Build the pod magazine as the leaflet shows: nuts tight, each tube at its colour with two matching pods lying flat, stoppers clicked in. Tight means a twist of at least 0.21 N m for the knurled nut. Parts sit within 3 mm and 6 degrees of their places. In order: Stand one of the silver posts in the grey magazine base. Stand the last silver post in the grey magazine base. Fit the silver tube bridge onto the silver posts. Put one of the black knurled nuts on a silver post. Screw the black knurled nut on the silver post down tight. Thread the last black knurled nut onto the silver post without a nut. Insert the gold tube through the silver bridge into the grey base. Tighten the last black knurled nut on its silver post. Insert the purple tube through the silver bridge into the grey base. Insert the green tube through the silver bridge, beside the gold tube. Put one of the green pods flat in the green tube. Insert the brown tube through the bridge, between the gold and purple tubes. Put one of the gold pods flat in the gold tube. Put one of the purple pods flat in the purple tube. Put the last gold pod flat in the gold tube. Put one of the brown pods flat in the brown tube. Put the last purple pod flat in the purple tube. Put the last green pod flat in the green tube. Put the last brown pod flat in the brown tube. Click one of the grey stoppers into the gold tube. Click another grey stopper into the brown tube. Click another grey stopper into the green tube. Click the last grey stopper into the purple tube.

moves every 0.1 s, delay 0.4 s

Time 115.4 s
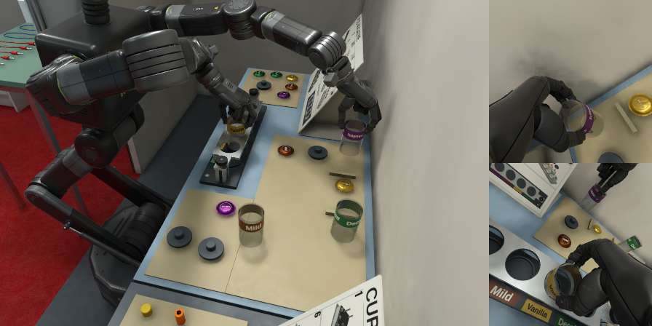C540 R493641461501600502597499476048t514513624i523577625m506577625r490543555l478542550e460564393 L573633444500600500403500524048t515485624i525422625m506421625r490460560l479460555e497583510

R498498501 L498498502
hold
Lr499498499l500499499
hold
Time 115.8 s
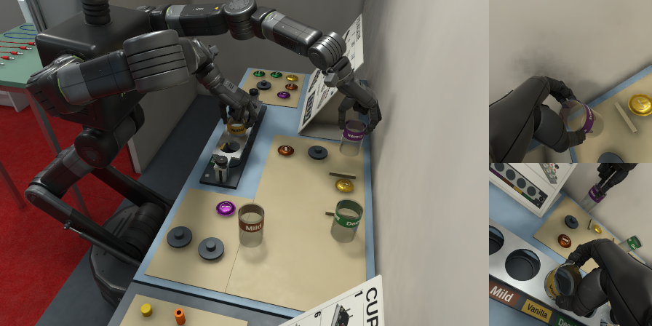C540 R494641461501600502597499476048t514513624i523577625m506577625r490543555l478542550e460564393 L573634444500600500403500524048t515485624i525422625m506421625r490459558l479459553e497583510

R499499500
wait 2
R499499500501501500500
R499500500
R499501499
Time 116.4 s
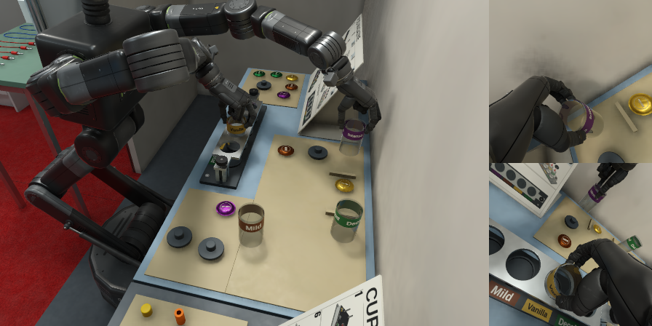C540 R493641461501600502597499476048t514513624i523577625m506577625r490543555l478542550e460564393 L573633444500600500403500524048t516485625i524421625m506421625r490457556l478458551e497583510

hold
R500500500
R500500501
R500500502
R499500502
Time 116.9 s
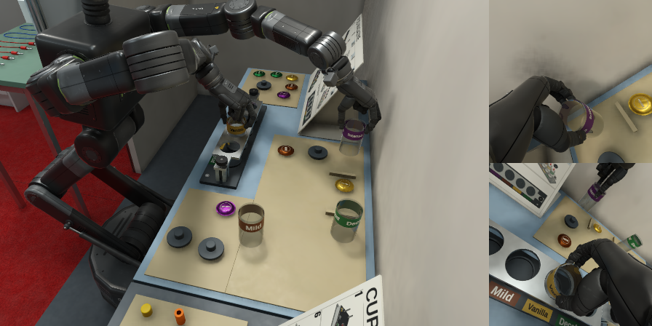C540 R493641461501600502597500475048t514513624i523577625m506577625r490543555l478542550e460564393 L573633444500600500403500524048t516485625i524421625m506421625r490457556l478458551e497583510

R498500501 Lt503455484m500523493
R498500499
hold
R499501499 L498498500
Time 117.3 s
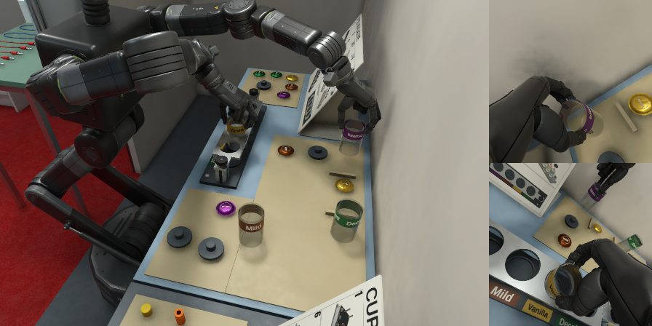C540 R493641461501600502597500475048t514513624i523577625m506577625r490543555l478542550e460564393 L573633444500600500403500524048t516485625i524421625m506421625r490457556l478458551e497583510

R499503500
R499504500
hold
hold
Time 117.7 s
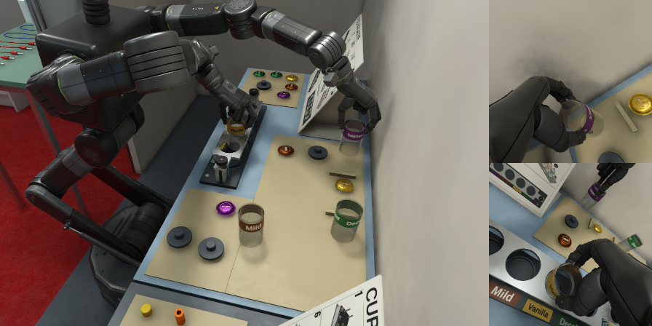C540 R493641461501600502597500475048t514513624i523577625m506577625r490543555l478542550e460564393 L573634444500600500403500524048t516485625i524421625m506421625r490457556l478458551e497583510

R499503499
L499499500
hold
R499499499
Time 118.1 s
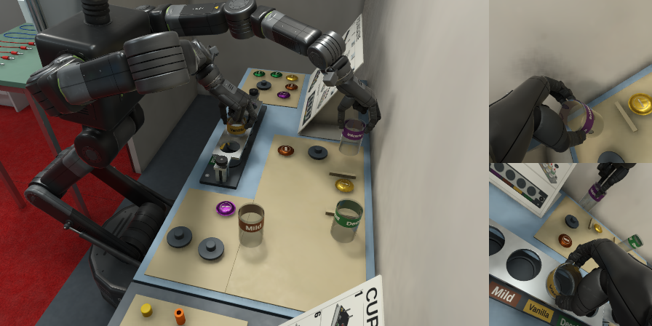C540 R493641462501600503597500475048t515513624i523577625m506577625r490543555l478542550e460565393 L573633444500600500403500524048t516485625i524421625m506421625r490457556l478458551e497583510

R499496499
R499496499
hold
hold
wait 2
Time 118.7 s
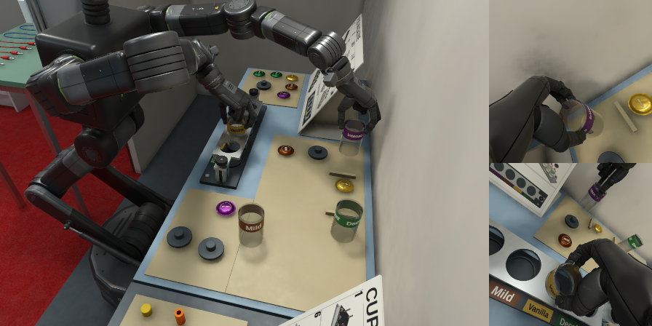C540 R493641461501600502597500475048t515513624i523577625m506577625r490543555l478542550e460565393 L573634444500600500403500524048t516485625i524421625m506421625r490457556l478458551e497583510

R499499501
R499500501500499500500 Lt502455484
R499500500
hold
R500500500
R500500501
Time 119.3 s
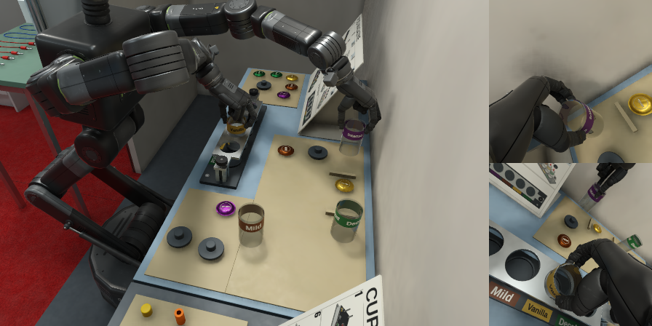C540 R493641461501600502597500475048t515513625i523577625m506577625r490543555l478542550e460564393 L573633444500600500403500524048t516485625i524421625m506421625r490457556l478458551e497583510

R500500502
R499500502
R498500501
R497500500
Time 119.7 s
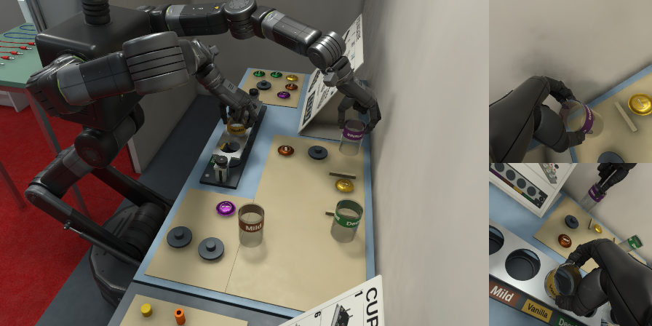C540 R494641461501600502597500476048t515513624i523577625m506577625r490543555l478542550e460564393 L573633444500600500403500524048t514485624i524421625m506421625r490457556l478458551e497583510

R498500499
hold
R500501500
R500502501
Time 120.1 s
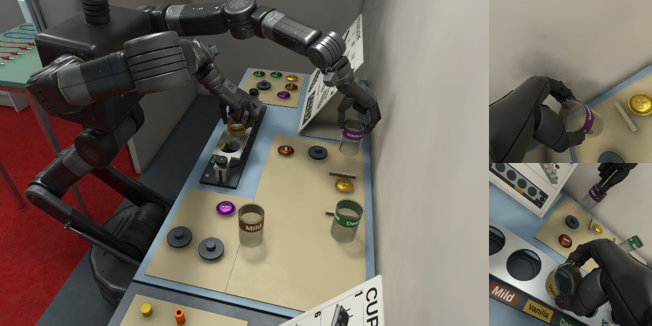C540 R493641462501600502597500476048t515513625i523577625m506577625r490543555l478542550e460565393 L573633444500600500403500524048t514485624i524421625m506421625r490457556l478458551e497583510

hold
R499500501
Lt505455484
hold
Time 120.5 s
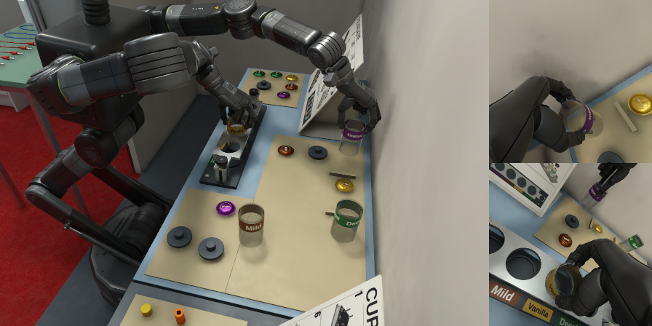C540 R493642461501600502597500476048t515513625i523577625m506577625r490543555l478542550e460565393 L573633444500600500403500524048t514485624i524421625m506421625r490457556l478458551e497583510

hold
R499500500500501500500t501525496i499488498m500488497
Rt500499500i500499500m500499500
Ri500501500m500501500
R499500501500499500500t500499500i500502500m500502500
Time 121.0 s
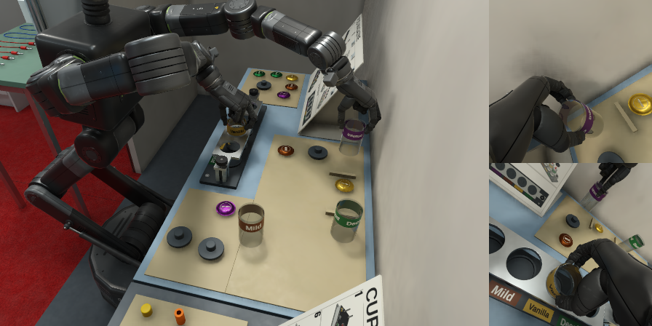C540 R493642461501600503597500476048t515513624i523577625m506577625r490543555l478542550e460565393 L573633444500600500403500524048t515485624i524421625m506421625r490457556l478458551e497583510

Rt500499500i500502500m500502500e499496502
Rt500499500i500503500m500503500
Rt501494499i500508500m500508500r500498504l500499503
R499495500t501492499i500512500m500512500r500499503
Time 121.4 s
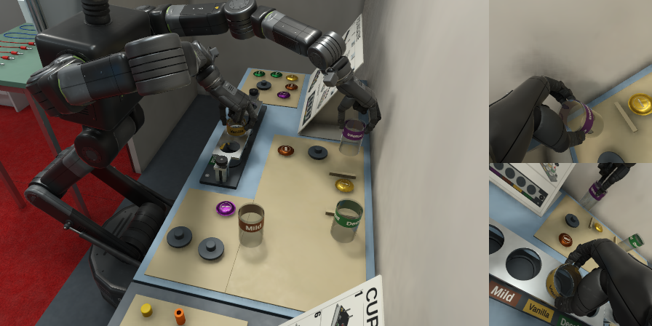C540 R493642461501600503597500475053t514510625i524578625m506578625r490543555l478542550e460565393 L573633444500600500403500524048t515485624i524421625m506421625r490457556l478458551e497583510

R500476498t500494500i500508500m500508500r500498507l501498506
R502457495t500498500i500503500r500499504l501499503
R508449486l501498504
R513455474t500502500m501500500r500500502l501499503
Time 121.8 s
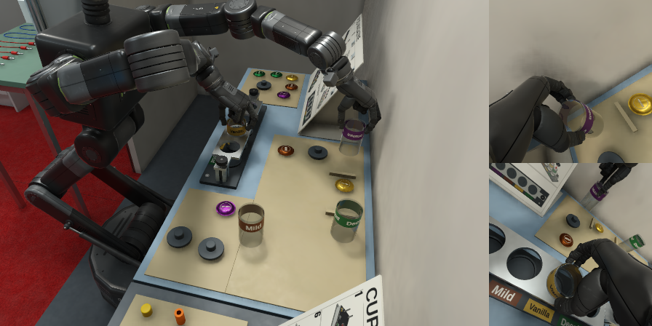C540 R493642462501600503597500476062t515507624i524584626m506584625r490542557l478541552e460564394 L573633444500600500403500524048t515485624i524421625m506421625r490457556l478458551e497583510

R520470462
R524484455r500500502l500500502
R528493451499500500500r500500502
R527497452
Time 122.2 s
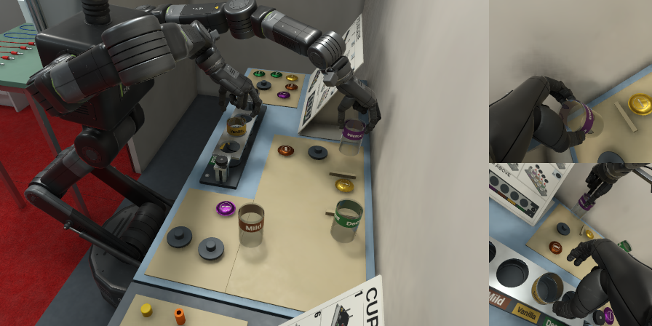C540 R496627458501600503597500476071t515503624i524590626m506590625r490541562l479539557e454558389 L573633444500600500403500524048t515485624i524421625m506421625r490457556l478458551e497583510

R528500452r500500502
R528501453
R529502453e490511486
R531503453e493511489
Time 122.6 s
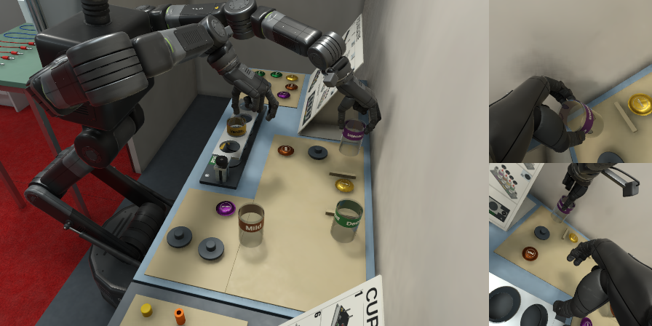C540 R506621439500600502597500476071t515504624i524589626m507590625r490541565l479539559e445559376 L573634444500600500403500524048t515485624i524421625m506421625r490457556l478458551e497583510

R533504456499500500500 Lt506455484i497526494
R535505457
R535506459
R536508460
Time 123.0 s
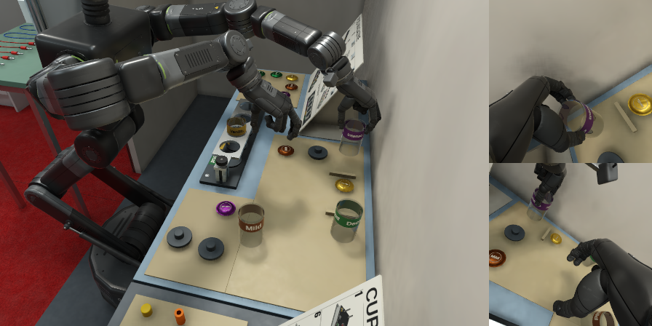C540 R517622420500600502597500476070t515504624i524589626m507590625r490541566l479539559e439565367 L573633444500600500403500524048t515485624i524421625m506421625r490457556l478458551e497583510

R538510462
R540511464499501499500
R539512466
R537513468499500499500 L497498502t502455484
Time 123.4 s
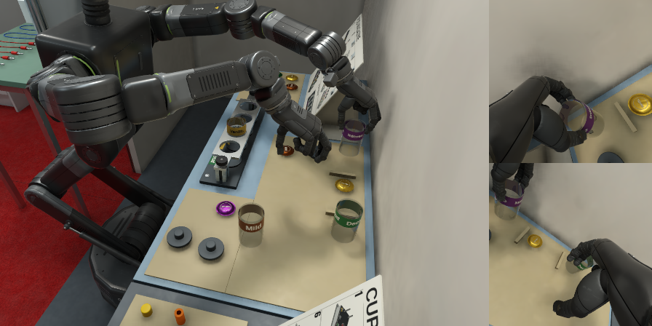C540 R532625402499600501597501476070t515504624i524589626m507590625r490541566l479539559e440570365 L573633444500600500403500524048t518485625i523421625m506422625r490457556l478458551e497583511

R533516472 L486495505500498501500
R527517478 L474491508499496501500
R515512488 L465488511499495500500
L461488512499494500500
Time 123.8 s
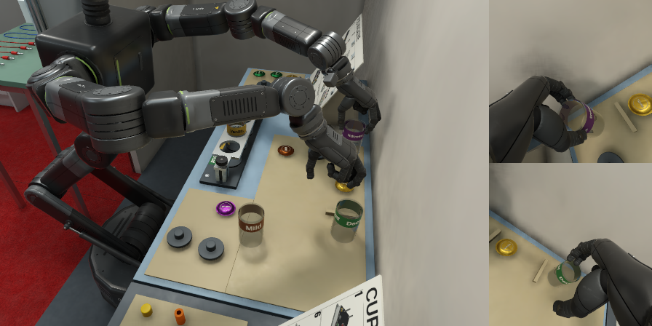C540 R547630386499600501597501475070t515504624i524589626m507590625r490541566l479539559e447577369 L573633444500600500403500524048t518485625i523421625m506422625r490457556l478458551e497583511

L457488512499493501500e498477525
L454487514498493502500e495475524
L452486517498492502500t501455484e494477526
L451487521498491502500e493479527
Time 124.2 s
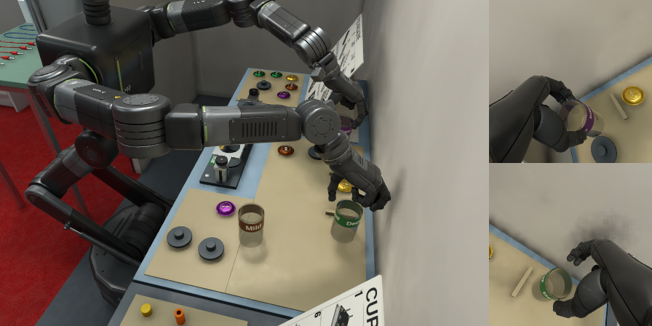C540 R557636377500600501597501476070t515504624i524589626m507590625r490541566l479539559e454584374 L563631446500600499402500519048t517485625i523421625m506422625r490457556l478458551e498577519

L450488524498491502500
L453489528498491502500
L455490533499491502500
L458492537499491502500e489486532
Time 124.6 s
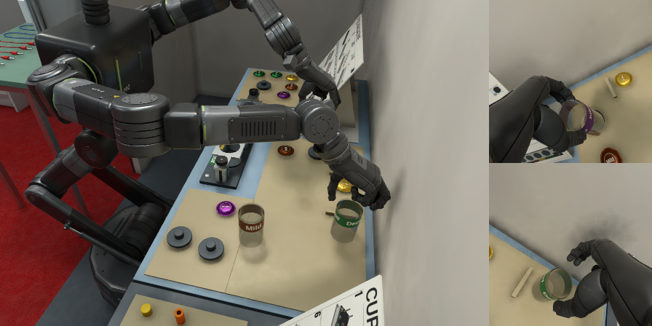C540 R557636378500600500597500476070t515504624i524589626m507590625r490541566l479539559e454584375 L545626452499600496400500508048t516485625i523421625m506422625r490457556l478458551e497567531

L461494540498491502500
L465496543498491502500
L468497546499491502500
L470498547499492502500
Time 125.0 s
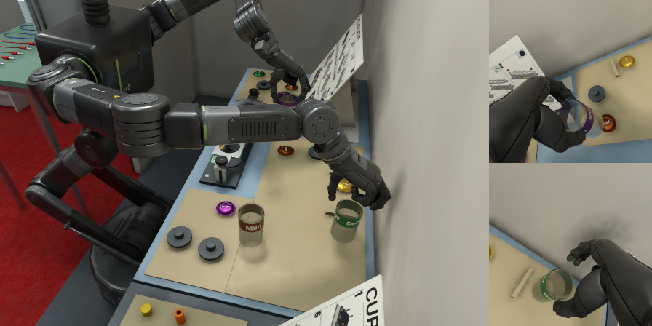C540 R557636378500600500597500476070t515504624i524589626m507590625r490541566l479539559e454584375 L527622463499600493400498496048t515485624i523422625m506421625r490457556l478458551e494560543

L472501547499492502500e483500540
L475504544499492501500
L479510537499493501500
L483516528499495501500
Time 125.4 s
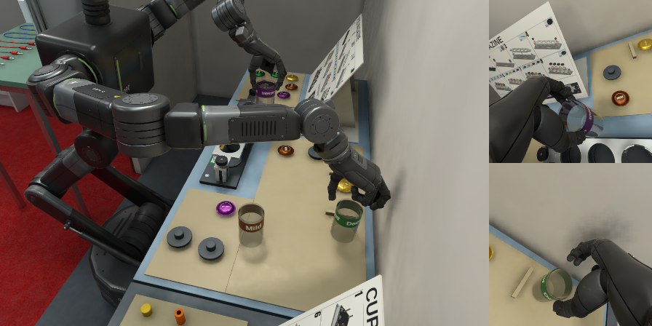C540 R557636378500600500597500476070t515504624i524589626m507590625r490541566l479539559e454584375 L513621481498599490401497484048t515485624i523422625m506421625r490457556l478458551e488557558

L490513517
hold
hold
hold
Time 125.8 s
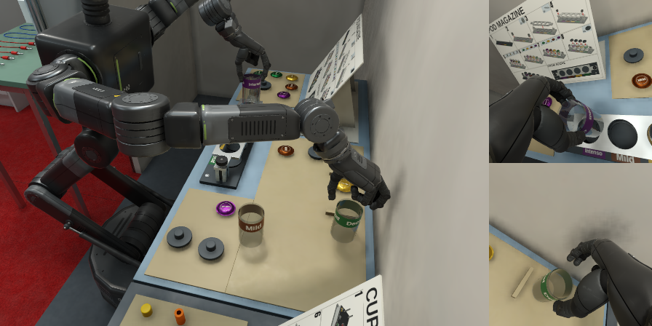C540 R557636378500600500597500476070t515504624i524589626m507590625r490541566l479539559e454584375 L504624497498599487404495474048t515485624i523422625m506421625r490457556l478458551e482559573

hold
hold
L500499500
hold
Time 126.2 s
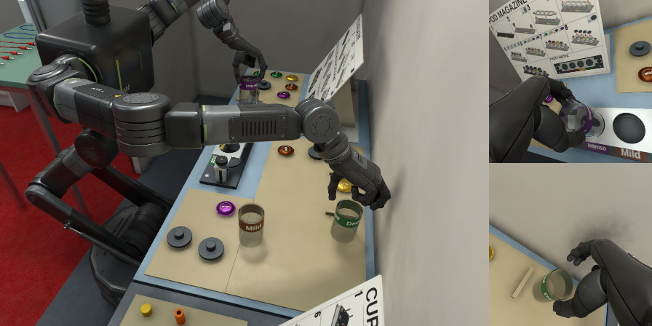C540 R557636378500600500597500476070t515504624i524589626m507590625r490541566l479539559e454584375 L502626500498599487404495473048t515485624i523422625m506421625r490457556l478458551e481561577

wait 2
R499509500 L499501500
R498519499 L500504499
R498523499 L500505499
R498515499 L500504500
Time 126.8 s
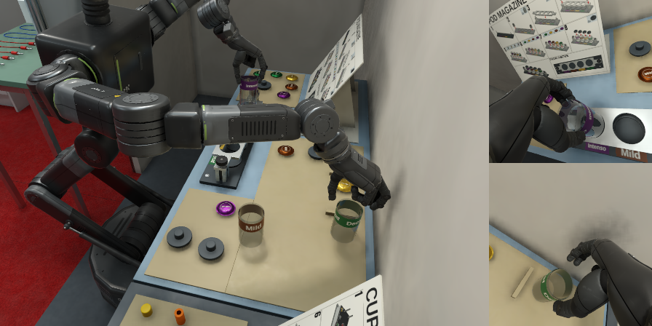C540 R557636378500600500597500476070t515504624i524589626m507590625r490541566l479539559e454584375 L502626499498599487404494473048t515485624i523422625m506421625r490457556l478458551e481561576

R499507500 L499503503
L499503505
R499499501 L499503504
L499503501502500500500
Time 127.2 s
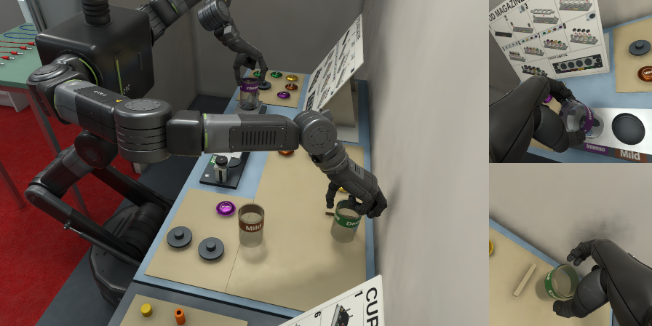C540 R556643378500600500597500476070t515504624i524589626m507590625r490541566l479539559e454587374 L503628499498599487404494473048t515485624i523422625m506421625r490457556l478458551e482562576

L498502494507500498500
L496501488512500497500
L496500489510500497500
hold
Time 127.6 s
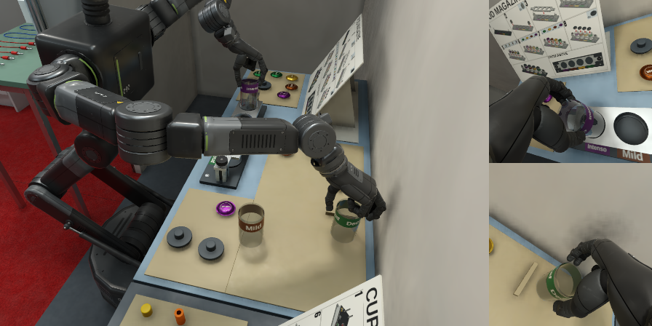C540 R556644378500600500597500476070t515504624i524589626m507590625r490541566l479539559e454588374 L503630500498599487404495473048t515485624i523422625m506421625r490457556l478458551e482563577

L499499500
hold
hold
hold
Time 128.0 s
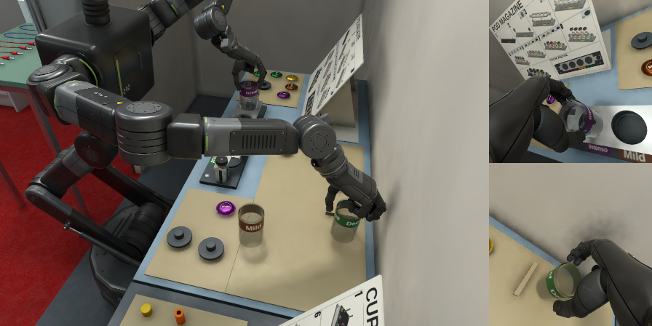C540 R556644377500600500597500476070t515504624i524589626m507590625r490541566l479539559e454588374 L502631497501600499404501473048t515485624i523422625m506421625r490457556l478458551e486559566

Rt500504500i500498500m500497500 L499509500e503502497
Rt500506500i500496500m500495500 L499518501e505505494
Rt500506500i500496500 L499524501e508510493
Rt500505500i500496500m500495500 L499522501
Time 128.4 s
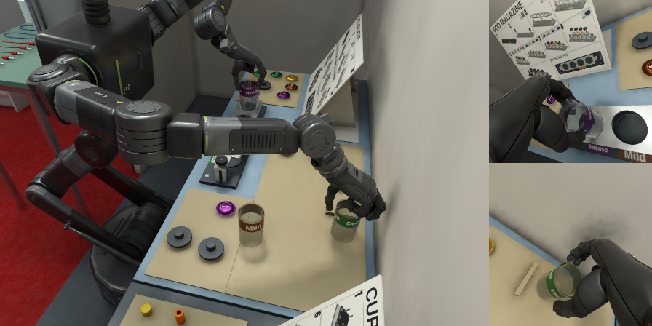C540 R556644378500600500597500476070t515504624i524589626m507590625r490541566l479539559e454588374 L502631497501600499404501473048t515485624i523422625m506421625r490457556l478458551e486559565

Rt500505500i500496500m500495500 L500514501
Rt500504500i500495500m500495500 L500506502
Rt500504500i500496500m500495500 L500501501
Rt500499500i500495500m499500500 L500500499
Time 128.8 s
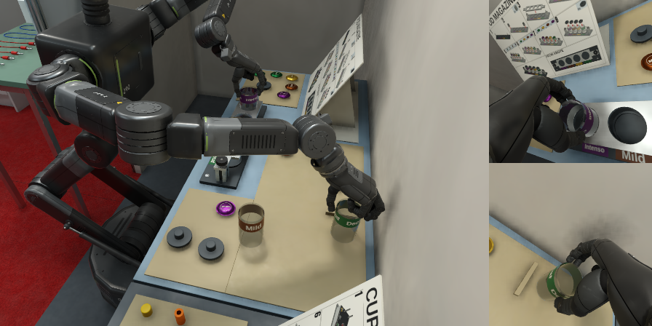C540 R556644378500600500597500476061t515510624i524586626m507585625r490541566l479539559e454588374 L502638497501600499404501473048t515485624i523422625m506421625r490457556l478458551e488561564

Ri500495500m500501500 L499500498
R499498501t500501500i500500499m500499500 L498500499
R499494501t501519498i499494499m500491498r500500498l500500499 Lt505455484
R499488500t503536492i498486497m499483495r500500497l501500497 L497500502
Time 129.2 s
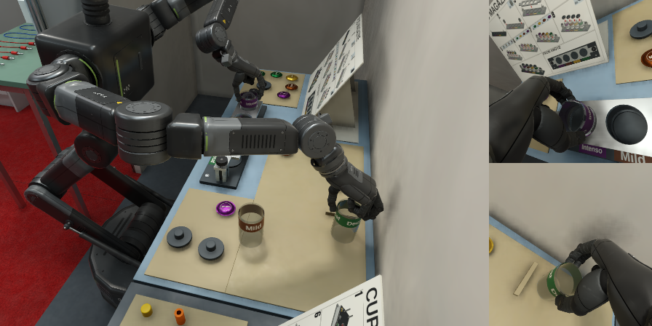C540 R556644378500600500597500476053t515512624i524581626m507581626r490541566l479539559e454588374 L502641498501600499404501473048t515485624i523422625m506421625r490457556l478458551e490563563

R499476500t504546485i498478496m499478493 L498500502
R499467501i498477495m500477493r500500497l501501497 L500501501
R499473501t504544485i498475495m500476493r500500497l501501497 L500502500
L499504500
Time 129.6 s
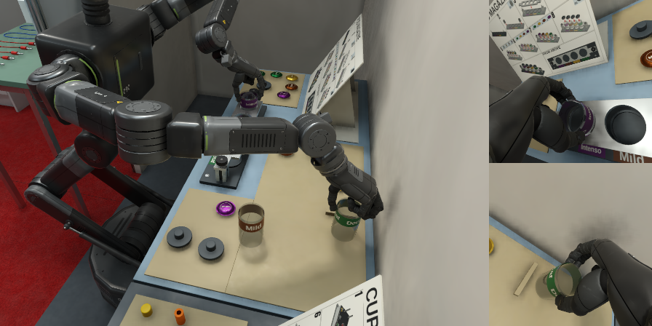C540 R556643378500600500597500476051t515514624i524579625m506580625r490541565l479539559e454588374 L502641497502600499404501473048t515485624i523422625m506421625r490457556l478458551e490563562

Rr500500497l500500498
hold
Rt504545484i497477495r499500497l500500498
hold
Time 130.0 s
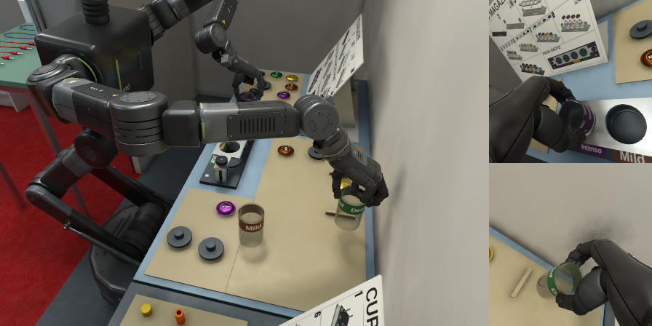C540 R556633378500600500597500476049t515515624i524579625m506579625r491541562l479540555e454583374 L502641497502600499404502473048t515485624i523422625m506422625r490457556l478458551e490563563

hold
Rr500501498l500501499 L500500500
L499497500
L499497500
hold
Rr500502499l500501499
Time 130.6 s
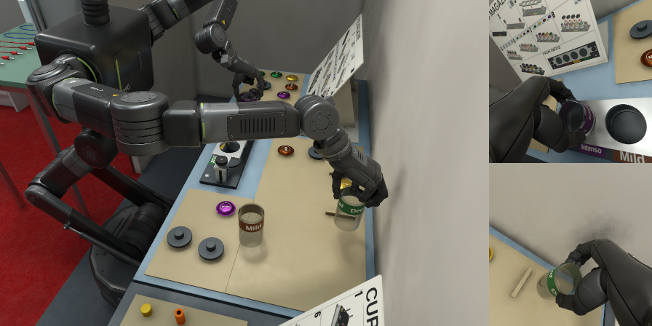C540 R556634378500600500597500476049t515515624i524578625m505579625r490540558l479540552e454584375 L502641497502600499404502473048t515485624i523422625m506422625r490457556l478458551e490564563

hold
hold
L500499501500499501500
L500500502
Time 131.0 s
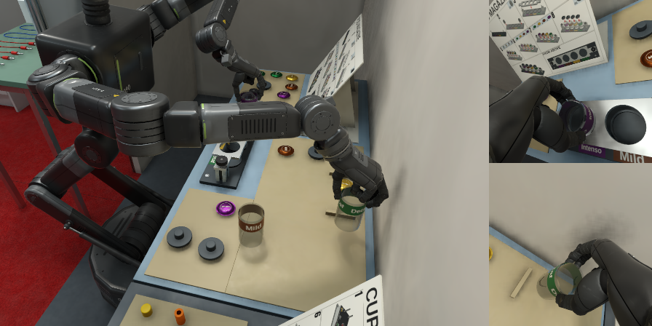C540 R557634378500600500597500476049t515515624i524578625m505579625r490541557l478541551e454583375 L502641497501600499404501473048t516485624i523422625m506422625r490457556l478458551e490563563

R499498501
L499500502
L499500501
L500500500
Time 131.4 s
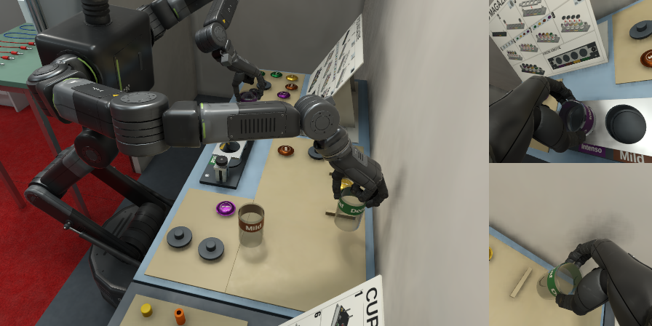C540 R556634378500600500597500476049t515515624i524578625m505579625r490543556l478542551e454583374 L502640497501600499404501472048t516485624i523422625m506422625r490457556l478458551e490563563

L499500499
L498499499
L497499500
L498499501
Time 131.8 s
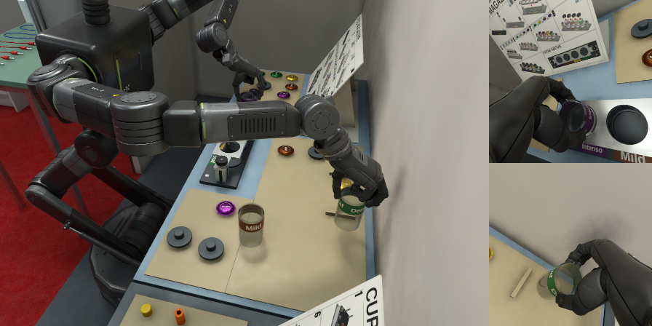C540 R556633378500600500597500476049t515515624i524578625m505579625r490543556l478542551e454583374 L502641498500600499404500472048t516485625i523422625m506422625r490457556l478458551e490564563

L499500502
L500500502
L500502501
L500503500
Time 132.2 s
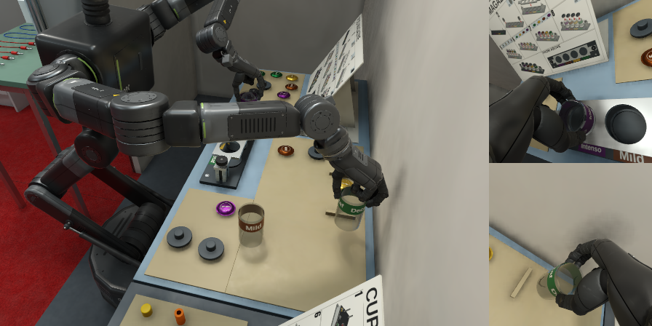C540 R556633378500600500597500476049t515515624i524578625m505579625r490543556l478542551e454583375 L502641497500600499404500472048t516485625i523422625m506422625r490457556l478458551e490564563

L499502500
hold
hold
hold
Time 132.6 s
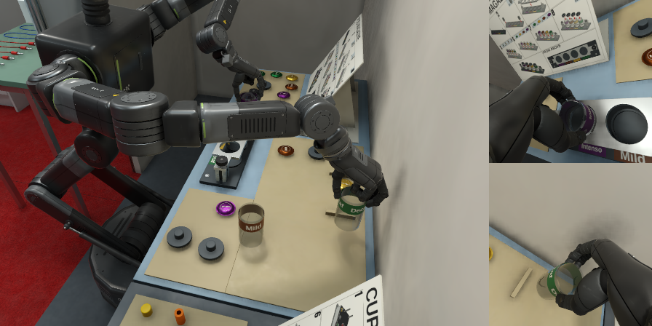C540 R556633378500600500597500476049t515515624i524578625m505579625r490543556l478542551e454583374 L502642498500600499404500472048t516485625i523422625m506422625r490457556l478458551e490564563

L499500500500501500500t501476495i499513498m500512497
Lt499500500i500501500m500501500
Lt500501500i500499500m500499500
Lt500501500i500498500m500498500
Lt501501500i500498500m500498500
Lt500501500i500497500m500497500
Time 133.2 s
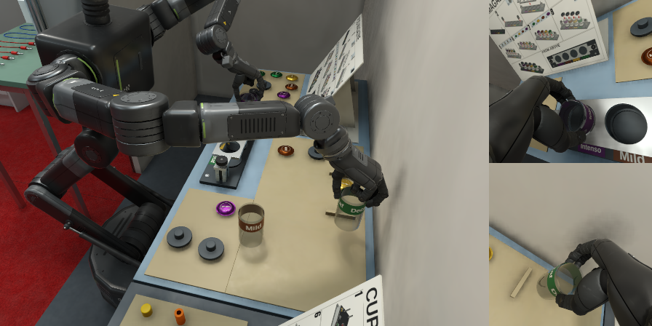C540 R556633378500600500597500476049t515515624i524578625m505579625r490543556l478542551e454583375 L502642498501600500404500472049t516485625i523422625m506422625r490457556l478458551e490564563

Lt500508499i500492500m500492500r500502504l500502503
L499497501t499510500i500489500m501489500r500501504l500501503
L499487501t499507500i500493500m501493500r500502507l501502506
L499477500t500502500i500498500m501498500r500500504l501501503e492487505
L499471500t500499500i500501500m500501500r500500504e490485506
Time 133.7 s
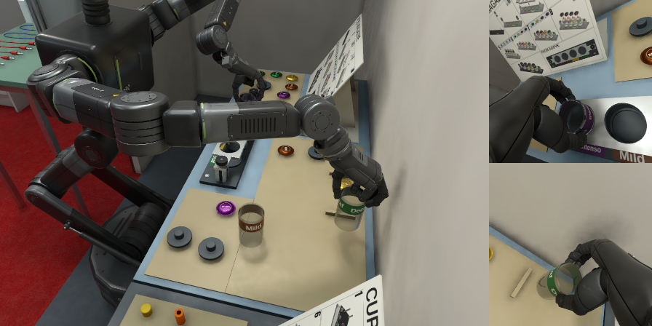C540 R556634378500600500597500476049t515515624i524578625m505579625r490543556l478542551e454583375 L502642498500600500404500473055t516489625i524419626m506419625r490457556l478458551e490564563

L499472500r500500502l500500502e490486505
L499481501t500499500r500500502
Rt503545484m501477493 Lr500500502
Ll500500502
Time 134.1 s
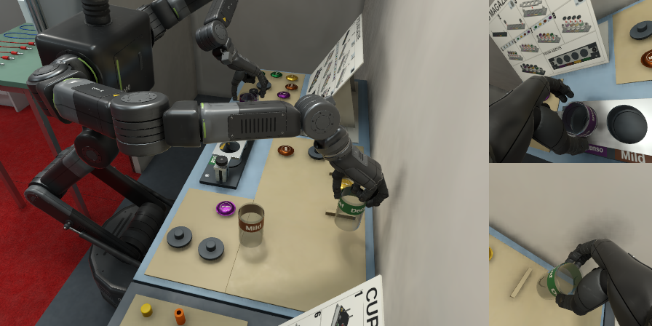C540 R556633378500600500597500476049t515515624i524578625m505579625r490543556l478542551e454583374 L502638498500600499404500473073t515497624i524409626m506410625r490459562l478460556e489562564

Lr500501501
Lr500501501l501500501
Lm500501500
L499499500t500504500i498496500m499513497
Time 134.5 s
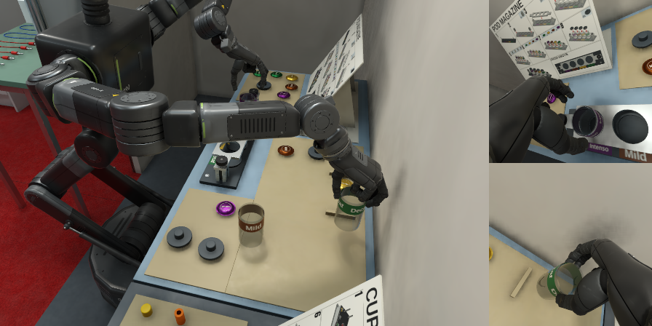C540 R556633378500600500597500476049t515515624i524578625m506579625r490543556l478542551e454583375 L502631498501600499404500473071t515496624i524410626m506410625r490459564l478460558e486558566

Lt500510500i495490500m499534481
Lt500514499i494486498m499541463
Lt500512499i494489498m500531458l500501500
Rt506545484 Lt500507499i498494499m500512470
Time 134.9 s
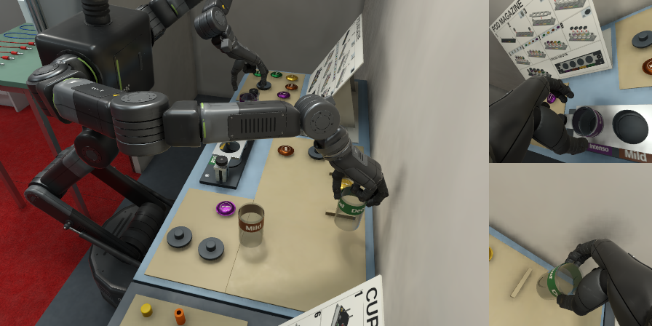C540 R556633378500600500597500476049t513515624i524578625m507579625r490543556l478542551e454583375 L502631498500600499404500473070t515496624i524410626m506410625r490460566l479460559e486558566

Li498498499m501504487
Lm501501494
Lm501501496
R491497508e493493495 L503502511500498500500t500495501i499504500
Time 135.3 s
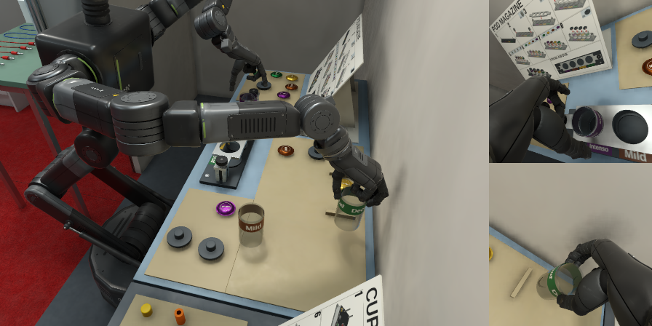C540 R556633378500600500597500476049t513515624i524578625m507579625r490543556l478542551e454583375 L502631498500600499404500473069t515509624i518396624m505453591r490460566l479460559e486558566

R475495522501500500500t507545484e483485485 L510506530500494500500t500489501i499509500
R462491533 L515510547500491500500t500489501i499510500
R457490538502500500500 L516511553500491500500t500489499
R458491539502500500500 L517512553500491500500t500490494i500507491
